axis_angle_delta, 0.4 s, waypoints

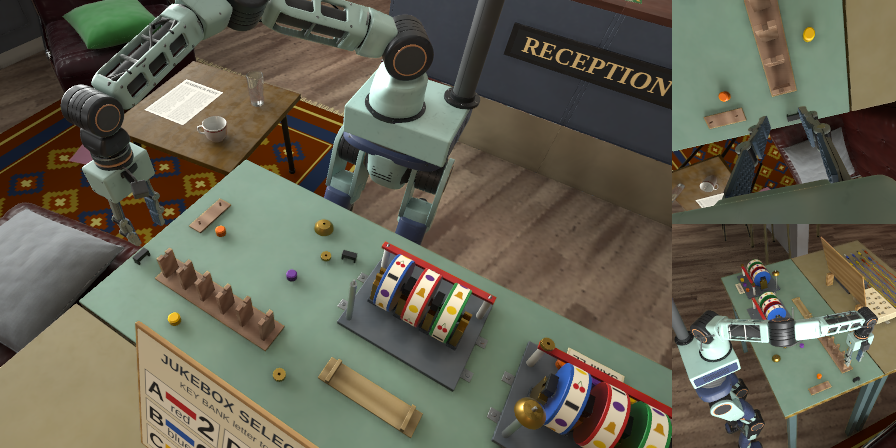R 582 -313 133, -1 1 -100, 100 -6 -1, 52. Base. Camera 941 279 855, -59 -27 -76, -46 88 5

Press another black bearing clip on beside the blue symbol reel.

position: 1.3 -4.3 -6.2; rotation: -0.48 -0.65 0.59 0.7
base: 0.0 0.0 0.0
